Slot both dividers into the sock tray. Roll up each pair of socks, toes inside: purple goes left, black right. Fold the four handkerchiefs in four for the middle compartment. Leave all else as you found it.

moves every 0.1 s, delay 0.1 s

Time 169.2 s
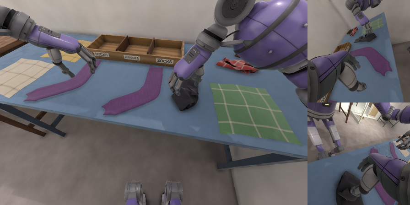C554 R532566318520598507408521468062t515509624i521586625m504586625r487586621e598538282 L438556327500600500408500461054t515487624i521419625m504419625r488418622e386544264 E500554

R520489501499511506500 L545500493t500505500i500495500m500496500r500495500
R520489501499511506500 L545500493t500502500i500498500m500498500r500498500
R520489501499511507500e518493482 L545499493500501499500t500506500i500494500m500494500r500494500
R519489501499511507500 L545500493t500502500i500498500m500498500r500498500
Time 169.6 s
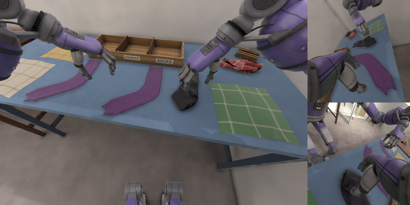C554 R540561318511599503402512483062t515509624i521586625m504586625r487586621e606537274 L458556324499600500408500461061t515491624i521415625m504415625r488414622e393547272 E500554

R520490502499511506500 L546500493t500506500i500494500m500494500r500494500
R521492502499510506500 L544500494t500502500i500498500m500498500r500498500
R523493502499512505500 L544502495t500506500i500494500m500494500r500494500
R525494502499513504500 L544505496t500503500i500498500m500498500r500498500
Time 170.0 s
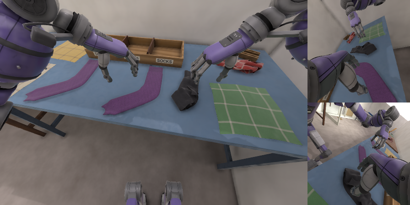C554 R549557318502600501400502500062t515509624i521586625m504586625r487586621e613535265 L478556321500600500407500462071t515496624i521410625m504410625r488409622e404549282 E500554

R527496503499514502500 L542507497500501499500t500505500i500495500m500495500r500495500
R529498503500515500500 L542508498501501498500i500498500m500497500r500498500
R530500503500516500500 L541509499501500498500t500504500i500496500m500496500r500496500e525504513
R531500503500516500500 L542510499
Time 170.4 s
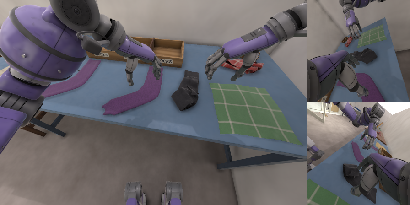C554 R561555319500600500402500522062t515509624i521586625m504586625r487586621e619533256 L496559319501600501407502463082t515501624i521405626m504405625r487405622e416551289 E500554

R531501504500516500500 L542510500501500499500t500503500i500497500m500497500r500496500
R531502504500515499500 L542510500501500498500t500503500i500498500m500497500
R531501504500515499500 L541509500t500503500i500498500m500497500r500497500
R530501504500516500500 L541510499t500502500i500498500m500497500r500498500
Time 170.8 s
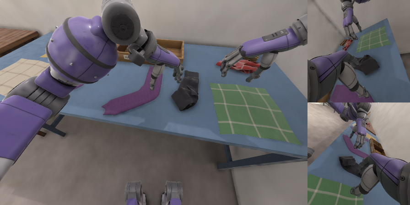C554 R573556321500600500409500542062t515509624i521586625m504586625r487586621e621531249 L513563319503600501407503463089t515505624i521401625m504402625r487401622e426553293 E500554

R529501503500515500500 L539509499501500499500t500502500i500498500r500498500
R527500503500513500500 L536508499501500498500i500498500m500498500r500498500
R520500502500510500500 L527506500t500501500
R513500502501507500500 L518505500
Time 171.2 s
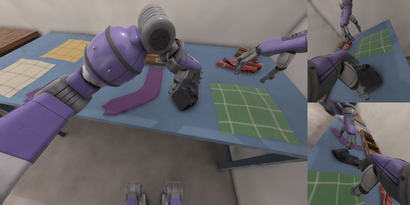C554 R586556322500600500421500561062t515509624i521586625m504586625r487586621e623528242 L530567319504600502407505463095t515508624i521398625m504399625r487398622e440554296 E500554

R506501501500504500500 L509502500
R502500500
R500500500500500499500 L500500500
hold
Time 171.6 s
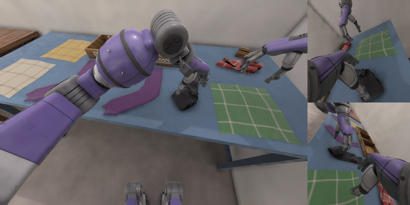C554 R589556323499600500426500567062t515509624i521586625m504586625r487586621e624528240 L535569319505600502407505463095t515508624i521398625m504398625r487398622e445555297 E500554

hold
L500504500500500499500t500501500i500499500m500499500r500499500
L500509501500501499500t500502499i500498499m500497500r500497500
L500513501501502499500
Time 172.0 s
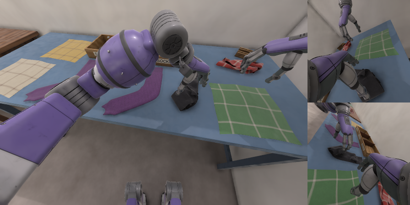C554 R589556323500600500426500567062t515509624i521586625m504586625r487586621e624528240 L535569319505600502407506463096t515509624i521397625m504398625r487397622e444555296 E500554

L500516502501502498500t500502500i500497499m500497500r500497499
L500517502
L500518501500501499500r500499500
L501517501
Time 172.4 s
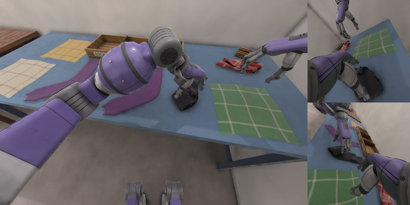C554 R589556323500600500425500567062t515509624i521586625m504586625r487586621e624528240 L535576320507600503407508465096t515511623i521397625m504394626r487394621e443559294 E500554

L501517501500500499500
L500516500
L500515499
L500512500
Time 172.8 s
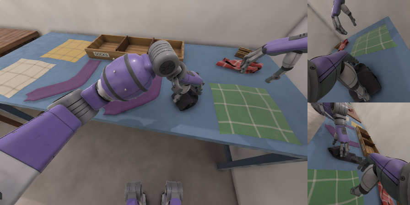C554 R589556323500600500425500567062t515509624i521586625m504586625r487586621e624528240 L536583320509600503407509465096t515511623i521396625m504394626r487393622e442564292 E500554

L500508501
L499504500
hold
L500500500
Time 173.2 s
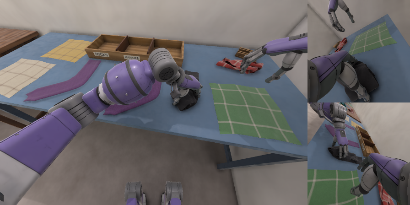C554 R589556323500600500425500567062t515509624i521586625m504586625r487586621e624528240 L535587320509600503407509465096t515511623i521396625m504394626r487393622e441566291 E500554

hold
Lt500498501i500501501m500503500r500503500
L499500500
L498500499t501500500m500501500r500501500
L497500499501500499500t500497501i500502501r500504500
L497500499t500494502i500504501m500501500r500507500
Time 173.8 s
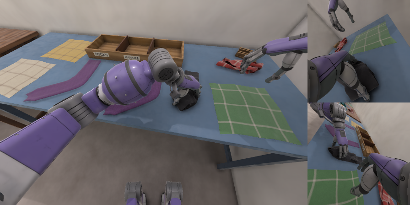C554 R589556323500600500425500567062t515509624i521586625m504586625r487586621e624528240 L535587320509600503407509465096t515510624i521397625m504396626r487396622e440566290 E500554

L498500499500500499500t500498501i500502500m500501500r500500499
L498500499500500499500t500496500i500504500m500504500r500502500
L497500499i500503500m500504500r500504500
L497500499500500499500t500495500i500504500m500506500
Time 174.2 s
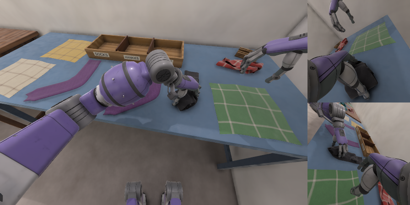C554 R589556323500600500425500567062t515509624i521586625m504586625r487586621e624528240 L534587319510599504407511466092t515507625i521401626m504398626r487399621e439566290 E500554

L497500499t500493500i500504500r500505500
L498500499501500499500t500494499m500505500r500505500
L498500499501500499500t500495499i500503500m500505500r500505500
L497500499i500503500m500505500r500505500
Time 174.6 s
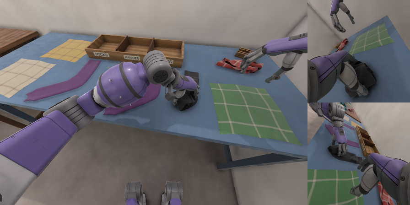C554 R589556323500600500425500567062t515509624i521586625m504586625r487586621e624528240 L533587319512599505407513466078t515498625i521407626m504405625r487408622e437567289 E500554

L497500499500501499500t500496500i500503500m500505500r500504500
L497500499500501498500t500496500i500503500m500505500r500505500
L497500499t500496500i500503500m500505500r500504500
L498501499501500499500t500496500i500505500m500505500r500505500
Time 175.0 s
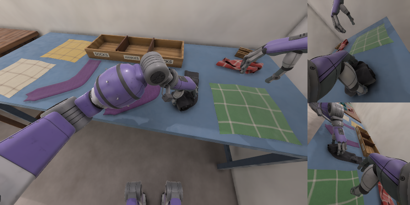C554 R589556323500600500425500567062t515509624i521586625m504586625r487586621e624528240 L531587318514599505407515466068t515494625i521411626m504411625r487413622e435568288 E500554

L498501499t500496500i500503500m500505500r500504500
L497501499500500499500t500496500i500505500m500505500r500505500
L497501499t500496500m500505500r500504500
L497501499500500499500t500496500i500505500m500505500r500504500
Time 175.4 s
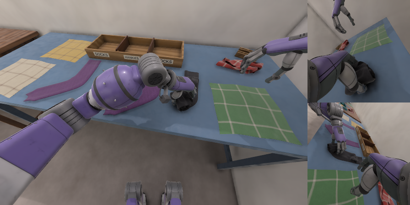C554 R589556323500600500425500567062t515509624i521586625m504586625r487586621e624528240 L530587318515599505407516467058t515490624i521416626m504417626r488419622e434568287 E500554

L497501499501500499500t500496500i500504500m500505500r500504500
L498501499501500499500t500496500i500506500m500505500r500505500
L498501499t500496500m500506500r500504500e495499499
L497501499500500499500t500494500i500505500m500506500r500505500
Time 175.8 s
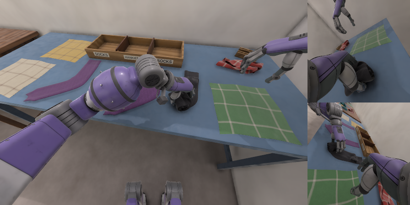C554 R589556323500600500425500567062t515509624i521586625m504586625r487586621e624528240 L529587318516599506407517467048t515486624i521422626m504424626r488424622e432569287 E500554

L497500499500500498500t500496500i500506500m500505500r500504500
L498500499t500495500i500506500m500505500r500505500
L498500500501500499500t500496500i500506500m500504500r500504500
L497500500501500499500t500494500i500506500m500505500r500504500
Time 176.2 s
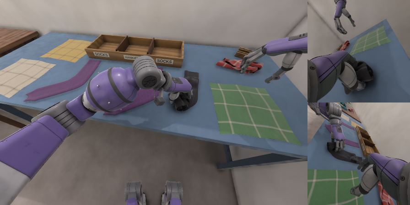C554 R589556323500600500425500567062t515509624i521586625m504586625r487586621e624528240 L528587317518598506408519467036t515480624i521429626m504430626r488430622e430569286 E500554

L497500499i500506500m500504500r500504500
L498500499500500499500t500495500
L499500499t500495500
Lt500496499i500504499m500502499r500504500
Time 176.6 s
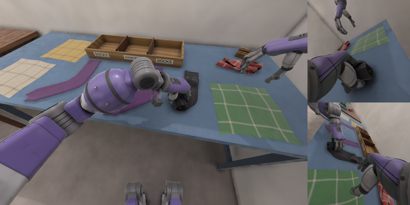C554 R589556323500600500425500567062t515509624i521586625m504586625r487586621e624528240 L527587317519598507408520467025t515475625i521435626m504434626r488434622e429569285 E500554

Lt501491498i500507498m500505499r500508500
Lt501489497i500509498m500506499
Lt501492498i500506499m500504499
Lt500497500i500502500r500503500
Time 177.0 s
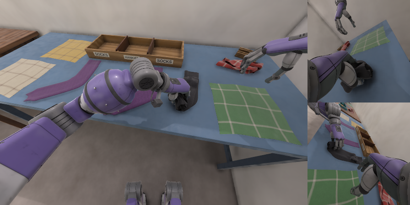C554 R589556323500600500425500567062t515509624i521586625m504586625r487586621e624528240 L527587317519598507408520467011t516467623i521442624m504439625r488442622e429570285 E500554

Lt500500501m500501500
Lt500499500r500502500
Lt500498499i500502499m500502500r500502500
Li500502500r500502500
Lt500498500
L500500500500500499500t500500501i500499500m500499500r500497500
Lt500502500i500495500m500496500r500492500
